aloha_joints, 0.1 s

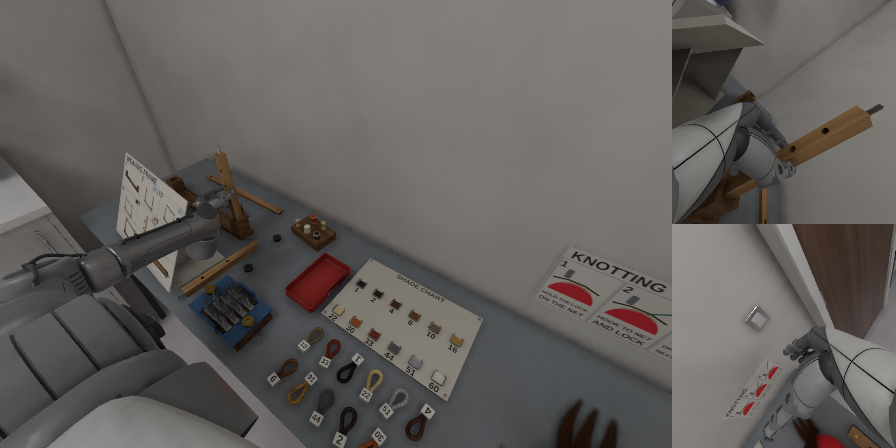R joints -14 68 51 135 81 -80 114, 468 -490 523, 59 69 -43, 55 -72 -42, 104, tips 9 -10 133, 25 112 135, 7 113 135, -11 113 131. L joints -7 63 -6 81 139 37 25, 545 801 192, 99 12 -1, 12 -99 8, 8, tips 16 -34 133, 19 -67 135, 7 -49 67, -11 -46 60. Torso joints 798. Base. Head 37 42. Camera 120 50 746, 60 44 -66, 59 -80 0
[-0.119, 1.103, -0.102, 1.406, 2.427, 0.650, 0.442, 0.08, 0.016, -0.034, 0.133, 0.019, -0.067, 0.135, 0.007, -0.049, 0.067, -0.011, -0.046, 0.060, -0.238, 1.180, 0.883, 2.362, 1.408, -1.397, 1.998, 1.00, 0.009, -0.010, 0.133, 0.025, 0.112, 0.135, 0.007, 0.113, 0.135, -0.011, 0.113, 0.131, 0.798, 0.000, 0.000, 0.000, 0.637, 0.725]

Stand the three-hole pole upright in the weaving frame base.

[-0.099, 1.056, -0.107, 1.358, 2.355, 0.630, 0.475, 0.00, 0.029, -0.061, 0.122, 0.021, -0.043, 0.125, 0.007, -0.048, 0.068, -0.011, -0.046, 0.061, -0.238, 1.179, 0.884, 2.362, 1.408, -1.397, 1.997, 1.00, 0.009, -0.010, 0.133, 0.025, 0.112, 0.135, 0.007, 0.113, 0.135, -0.011, 0.113, 0.131, 0.798, 0.000, 0.000, 0.000, 0.637, 0.726]
